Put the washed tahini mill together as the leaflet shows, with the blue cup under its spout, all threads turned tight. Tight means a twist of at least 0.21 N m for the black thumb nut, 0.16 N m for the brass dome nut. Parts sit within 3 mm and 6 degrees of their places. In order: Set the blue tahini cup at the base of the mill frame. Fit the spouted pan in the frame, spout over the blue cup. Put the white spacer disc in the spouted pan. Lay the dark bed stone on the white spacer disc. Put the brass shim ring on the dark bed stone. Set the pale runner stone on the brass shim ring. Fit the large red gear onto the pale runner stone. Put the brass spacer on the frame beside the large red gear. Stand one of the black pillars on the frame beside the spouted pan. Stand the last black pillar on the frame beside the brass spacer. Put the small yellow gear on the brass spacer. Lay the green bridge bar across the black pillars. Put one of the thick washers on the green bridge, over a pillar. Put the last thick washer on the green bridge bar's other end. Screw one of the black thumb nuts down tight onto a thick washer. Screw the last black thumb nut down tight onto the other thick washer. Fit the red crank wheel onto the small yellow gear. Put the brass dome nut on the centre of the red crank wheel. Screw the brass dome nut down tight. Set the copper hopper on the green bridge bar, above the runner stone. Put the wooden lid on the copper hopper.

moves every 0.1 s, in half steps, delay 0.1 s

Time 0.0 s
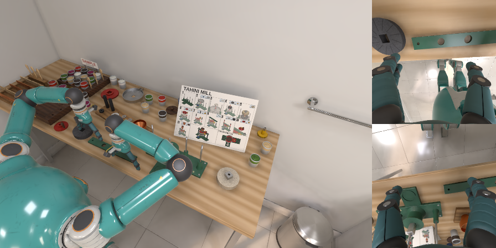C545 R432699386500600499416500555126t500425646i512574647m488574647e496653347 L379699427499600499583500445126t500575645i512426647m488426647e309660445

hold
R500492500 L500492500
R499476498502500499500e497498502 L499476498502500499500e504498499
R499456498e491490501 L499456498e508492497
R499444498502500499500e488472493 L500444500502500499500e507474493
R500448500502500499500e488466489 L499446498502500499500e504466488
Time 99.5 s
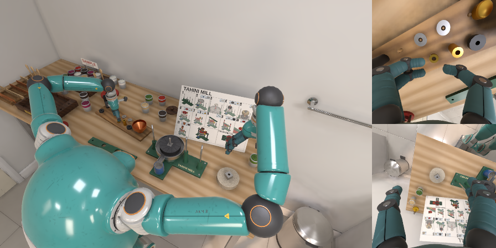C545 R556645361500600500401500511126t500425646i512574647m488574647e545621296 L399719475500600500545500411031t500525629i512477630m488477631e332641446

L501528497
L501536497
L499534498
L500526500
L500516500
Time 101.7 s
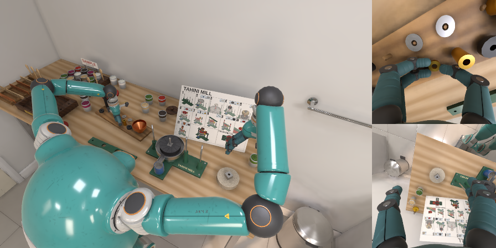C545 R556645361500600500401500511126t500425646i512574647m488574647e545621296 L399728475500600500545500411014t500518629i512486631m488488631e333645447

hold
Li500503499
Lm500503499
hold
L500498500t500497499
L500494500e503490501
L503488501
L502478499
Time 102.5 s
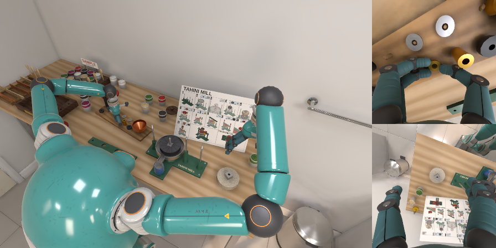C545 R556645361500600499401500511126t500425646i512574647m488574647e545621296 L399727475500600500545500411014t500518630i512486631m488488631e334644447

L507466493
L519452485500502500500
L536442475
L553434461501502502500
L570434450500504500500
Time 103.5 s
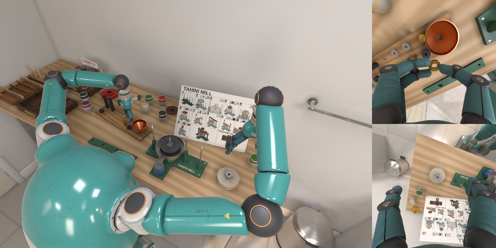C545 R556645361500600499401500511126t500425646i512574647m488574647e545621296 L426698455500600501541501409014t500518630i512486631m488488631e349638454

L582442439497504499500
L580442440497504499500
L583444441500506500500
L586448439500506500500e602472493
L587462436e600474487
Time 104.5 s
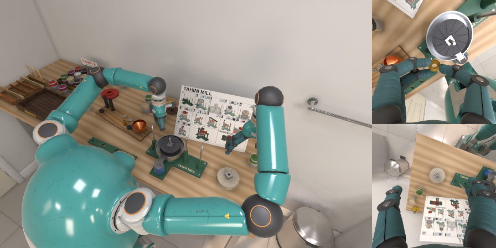C545 R556645361500600499401500511126t500425646i512574647m488574647e545621296 L472682421498600499533500406014t500518630i512486631m488488631e402631451

L547548466502502499500i500504498
L529534478502502499500
L515518490499502498500t500496498
L505508497
hold
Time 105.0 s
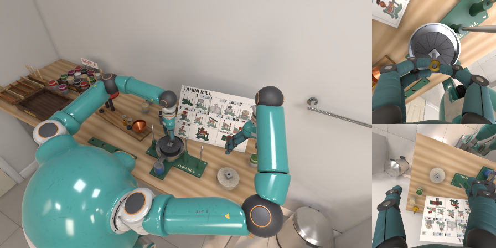C545 R556645361500600500401500511126t500425646i512574647m488574647e545621296 L482691415498600499531500405014t500518630i512486631m488488631e415636447

hold
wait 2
L501502502
L501506502
L498508501
L498508501
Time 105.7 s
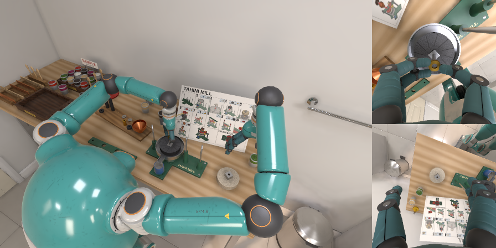C545 R556645361500600500401500511126t500425646i512574647m488574647e545621296 L482692415499600499531500405014t500518630i512486631m488488631e415637447

L500508500
L500508500
L500510500
L499512498
L499518498
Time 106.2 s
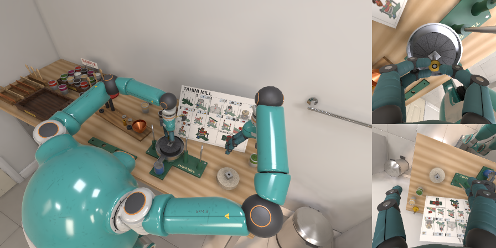C545 R556645361500600500401500511126t500425646i512574647m488574647e545621296 L482695415499600499531500405014t500518630i512486631m488488631e415638447

L500522500
L500524500
L500524500t500497499i500503498m500502499
L500526500
L500524500
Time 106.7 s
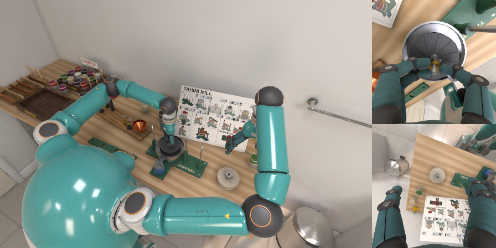C545 R556645361500600500401500511126t500425646i512574647m488574647e545621296 L481701415499600499531500405014t500518630i512486631m488488631e415641447

L500520500
L500514500m500501500
L500510500
L500506500
hold
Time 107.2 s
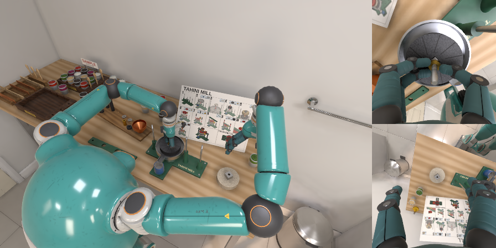C545 R556645361500600500401500511126t500425646i512574647m488574647e545621296 L481705415499600499531500405014t500518630i512486631m488488631e415644448

Lt500498499m500502499
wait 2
Lt500497499
hold
Li500504498m500503498
hold
Li500503499m500502499
Lt500499500i500501500m500501500
Lt500501500i500499500m500499500
Lt500502500i500498500m500498500
Lt500504500i500496500m500496500
Lt500505500i500495500m500495500
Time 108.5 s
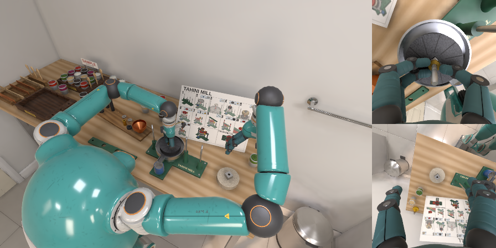C545 R556645361500600500401500511126t500425646i512574647m488574647e545621296 L481705415499600499531500405015t500519630i512485631m488487631e415644448

Lt500502500m500493500
Li500497500
hold
hold
hold
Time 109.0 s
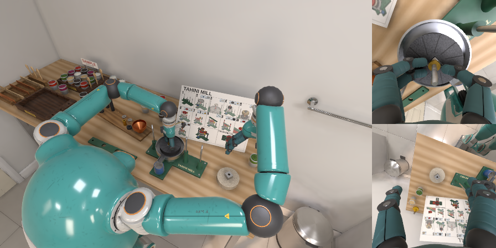C545 R556645361500600500401500511126t500425646i512574647m488574647e545621296 L481705415499600499531500405025t500522630i512480631m488480631e415644448

hold
R501514504t500502501i500499501m500499501 L500492500
R500530510t500509503i500493502m500493502 L500484500
R500554517500498500500t500503501i500498501m500498501 L500466500
R499574523t500509503i500492502m500492502 L497450502
R499594530500496500500t500498498i500501499m500501499 L487436509500498500500
R496606534t500502500i500498500m500498500 L472432519500496500500
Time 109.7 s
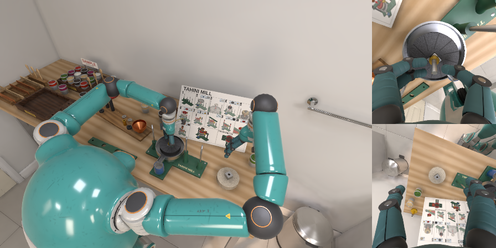C545 R556656365500600499401500510122t500431648i512570648m488570648e546624295 L481698415499600499531500405025t500522630i512480631m488480631e414640448

R496610537500496500500t500509502i500494502m500494502e510526515 L450436534500494500500
R496612537t500500499i500501499m500501499e510526518 L432442546500490500500
R498610536502496499500t500504500i500497500m500497500e510530522 L417454556500488500500
R499610534t500492497i500505498m500505498 L409462562500488500500
R500600532501498502500i500504498m500504498 L404472565501488502500
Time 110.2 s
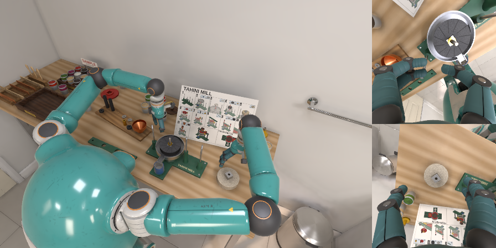C545 R555686374500600499400500507114t500435648i512566648m488566648e549632300 L467682425500600499538500407025t500522630i512480631m488480631e398632453

R499584527501498502500 L404478565501488502500e390486512
R498560518502498499500 L403482567500486500500e389488503
R498538511 L403482567500486500500e390492495
R499516506 L401480568501486502500
L401482568501486502500
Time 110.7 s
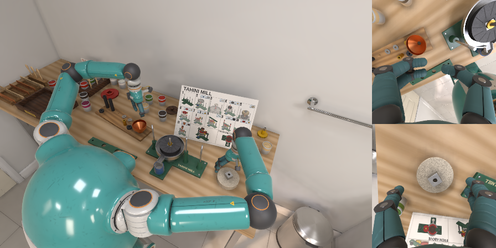C545 R555706381500600500400500505124t500429646i512570647m488570647e551640306 L440676443500600500549500413025t500522630i512480631m488480631e367629455

R500500500 L403482567500486500500
L403482567500488500500
L403482567501488502500
L403482567501486502500
L403480567500486500500
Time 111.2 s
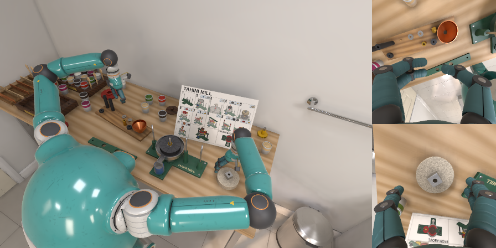C545 R555707381500600500400500505125t500429646i512570647m488570647e551640306 L413670461500600500559500419025t500522630i512480631m488480631e341628448

L404482565500486500500
L412484560501488502500
L426486551501490502500
L445490537500492500500
L465494524
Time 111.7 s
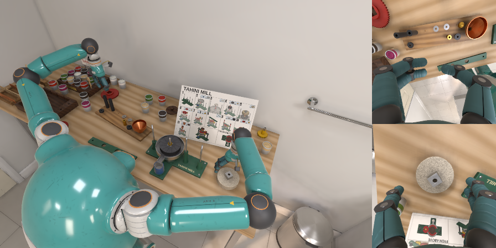C545 R555707381500600500400500505125t500429646i512570647m488570647e551640306 L389666478500600500569500427025t500522630i512480631m488480631e328627439

L483496511501498502500
hold
hold
hold
R500510500500498500500
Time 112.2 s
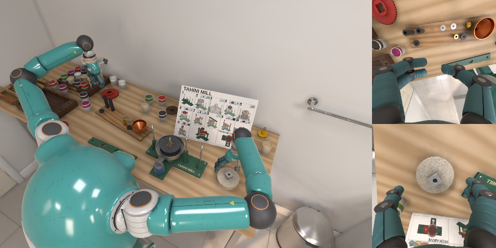C545 R555707381500600500400500505125t500429646i512570647m488570647e551640306 L384665481500600500570500429025t500522630i512480631m488480631e326627438

R499520498
R498534497
R498544497
R499550498
R502548499
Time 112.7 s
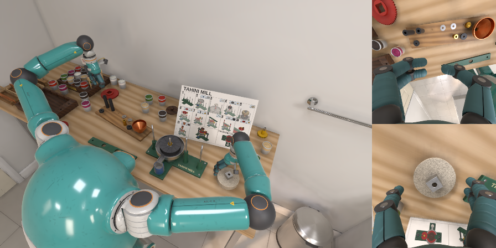C545 R554714380500600500400500504125t500429646i512570646m488570646e551643306 L384665481500600500570500429025t500522630i512480631m488480631e326627438

R503540501
R500534500e500508507
R500522500
R500510500
R499506498
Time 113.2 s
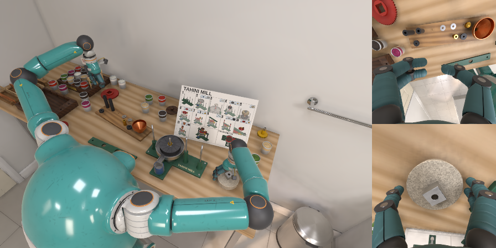C545 R555724380500600500400500504125t500429646i512570646m488570646e551646308 L384665481500600500570500429025t500522630i512480631m488480631e326627438

R500502500
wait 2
Rt500504500i500496500m500496500
Rt500505500i500495500m500495500
Rt500505500i500495500m500495500
Rt500503500i500495500m500495500
Rt500503500i500495500m500495500
Ri500495500m500495500
Rt500503500i500495500m500495500
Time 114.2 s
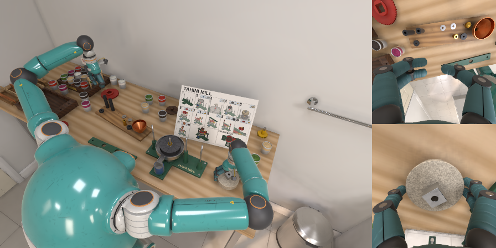C545 R554725380500600500400500504110t500435646i512563647m488563647e551647308 L384665481500600500570500429025t500522630i512480631m488480631e326627438

Rt500503500i500500499m500501500
Rt500503500i500501500m500501500
Rt500503499
Rt500503499
Rt500502500
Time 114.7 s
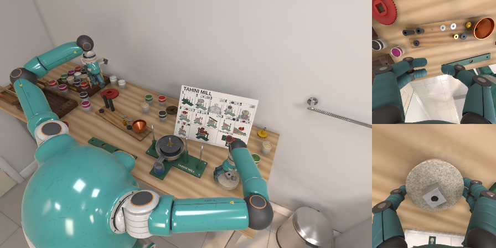C545 R555725380500600500400500504106t500439645i512562646m488562646e551647308 L384665481500600500570500429025t500522630i512480631m488480631e326627438

Rt500508502i500491502m500491502
Rt500519502i500482502m500482502
Rt500529500i500475501m500475501
Ri500477501m500477501
Rt500529499m500477501
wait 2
R500496500
R500492500
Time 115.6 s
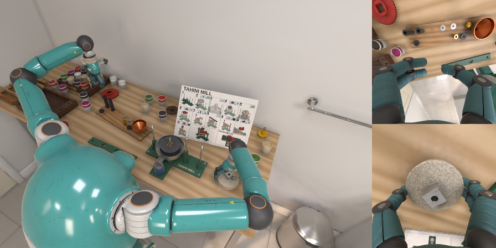C545 R554725380500600500400500504101t500442646i512559647m488560647e551646308 L384665481500600500570500429025t500522630i512480631m488480631e326627438

R500482500
R498468501
R492448506500498500500
R484428508500496500500
R475410512500494500500
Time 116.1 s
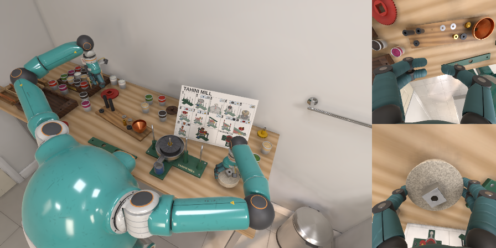C545 R553717381500600500400500503101t500441646i512559647m488560647e551644307 L384665481500600500570500429025t500522630i512480631m488480631e326627438

R469400514500494500500
R462394516500492500500
R462390519500492500500e493456514
R459392521501490502500
R456394520499490503500
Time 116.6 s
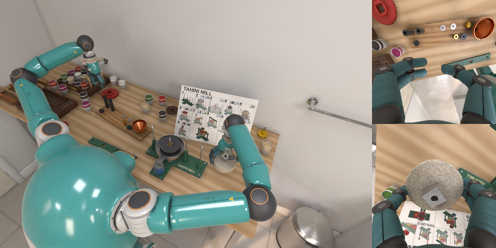C545 R545690385500600500400500496101t500441646i512559647m488560647e550635309 L384665481500600500570500429025t500522630i512480631m488480631e326627438

R446404524498488501500
R435416530500484500500
R423438536500482500500
R410454542501480502500e482476563
R402470545499478503500e480482570
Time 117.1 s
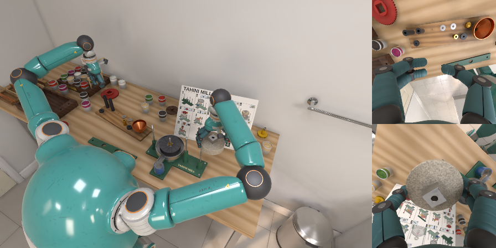C545 R527669393500600500402500482101t500441646i512559647m488560647e547627320 L384665481500600500570500429025t500522630i512480631m488480631e326627438

R399478547500476500500e476486575
R397488548500474500500e471488578
R397492548501476502500e464486578
R399500547501476502500e461494578
R404512544501478502500e460502573
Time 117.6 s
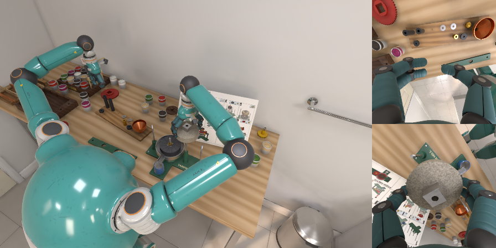C545 R500666406499600499408499460100t500442646i512559647m488560647e539623341 L384665481500600500570500429025t500522630i512480631m488480631e326627438

R417534538499480503500e467512561
R434548531501484502500e472520551 L500500500
R456556520500490500500e483528536
R475552512500494500500e491526523
R487540506e500520510
